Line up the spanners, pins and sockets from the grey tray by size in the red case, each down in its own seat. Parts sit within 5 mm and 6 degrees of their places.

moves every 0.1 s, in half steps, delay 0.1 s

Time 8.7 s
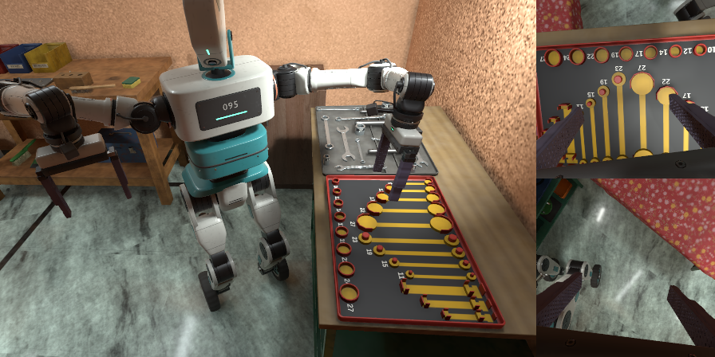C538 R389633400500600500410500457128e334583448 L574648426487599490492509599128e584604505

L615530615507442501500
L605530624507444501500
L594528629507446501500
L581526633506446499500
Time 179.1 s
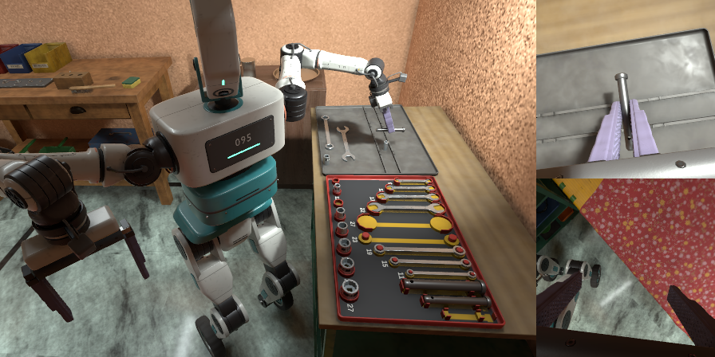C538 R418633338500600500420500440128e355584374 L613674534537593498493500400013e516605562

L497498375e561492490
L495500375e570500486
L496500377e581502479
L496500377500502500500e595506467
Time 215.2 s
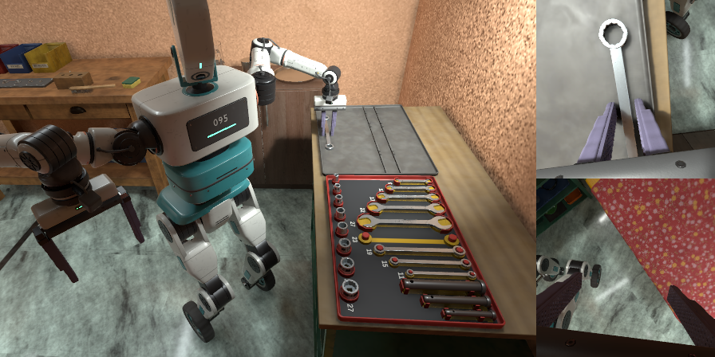C538 R410633359500600500426500433128e343584389 L555693567500600500400500506028e487607592

L500500500
hold
hold
L500494500
L500484500
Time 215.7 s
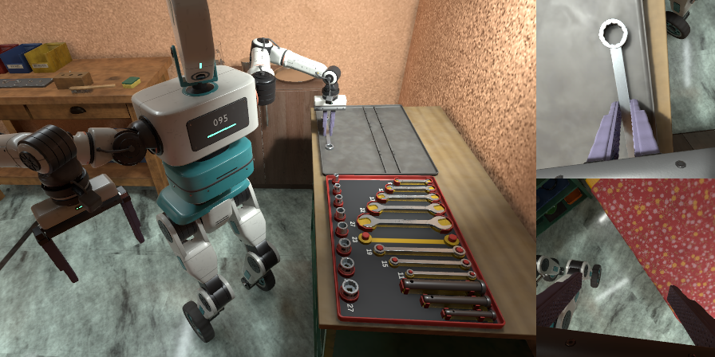C538 R410633359500600500426500433128e343584389 L555693567500600500400500507015e487607592

L500470500
L499456498
L500442491500502500500e491490500
L505436476500506500500e502490499
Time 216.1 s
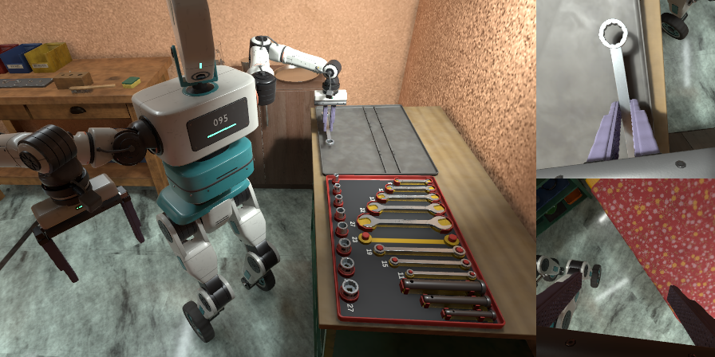C538 R410633359500600500426500433128e343584389 L555686566500600500400500507015e486605592

L512440442500518500500e532492499
L519450410500528500500
L524470391500532500500
L522488383500534500500
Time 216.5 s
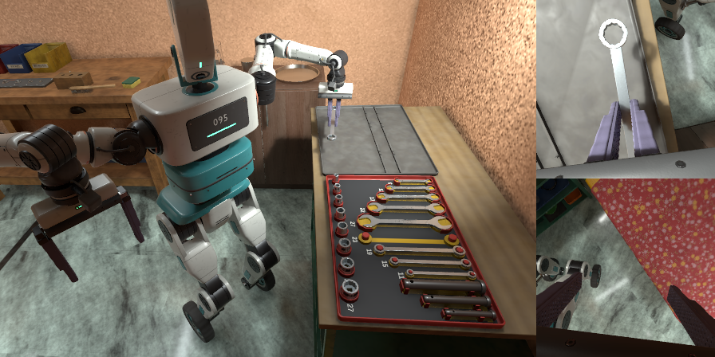C538 R410633359500600500426500433128e343583389 L558675555500600500402500519015e492603592

L523496380500534500500e607514479
L523498380499536498500
L523498380497536499500
L523498380498536501500
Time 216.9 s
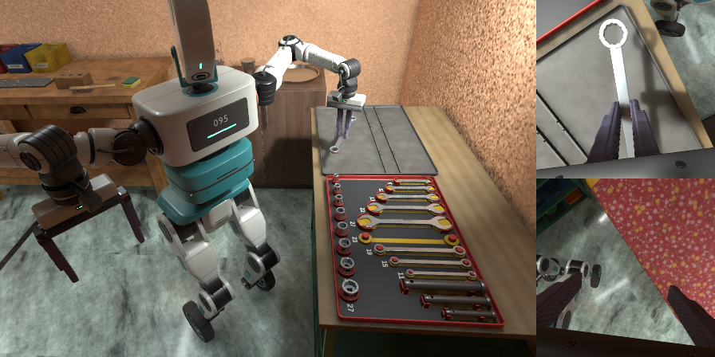C538 R410633359500600500426500433128e343584389 L564673526500600501412500547015e516605587

L524500382500534500500
L523500380499534498500
L523498380499536498500
L525498379499536498500
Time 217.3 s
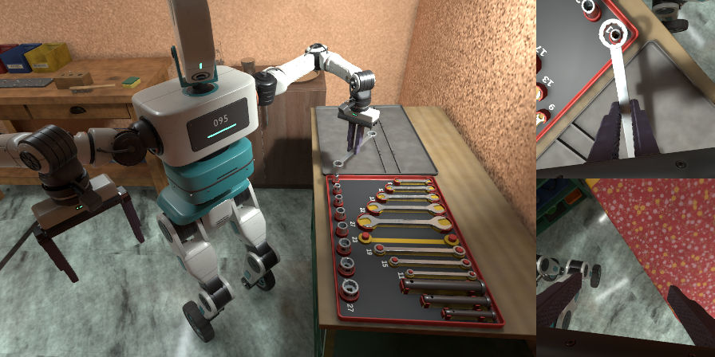C538 R410633359500600500426500433128e343584389 L569673499500600500427500569015e541610572

L523498380498536501500
L523498380498536501500e564520393
L523498380499534498500e552516390
L523498380498534496500
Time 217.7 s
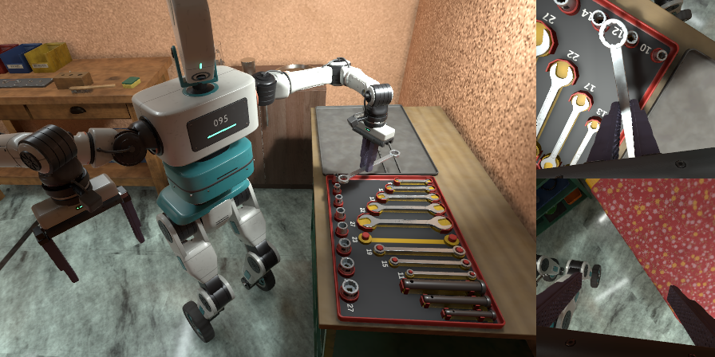C538 R410633359500600500426500433128e343584389 L575673473499600500449499586015e558616549

L521500381499536498500
L525498379499536498500
L525498379499536498500
L523498380497534499500
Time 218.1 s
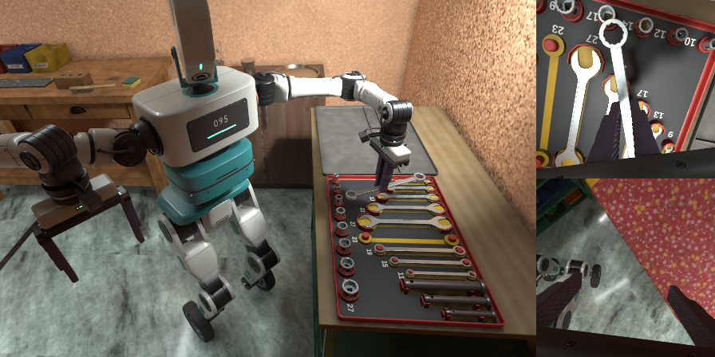C538 R410633359500600500426500433128e343584389 L580673447499600501474499596015e566619522

L526502381497534499500
L525510384498534496500
L522526398498530496500
L518538418498524496500
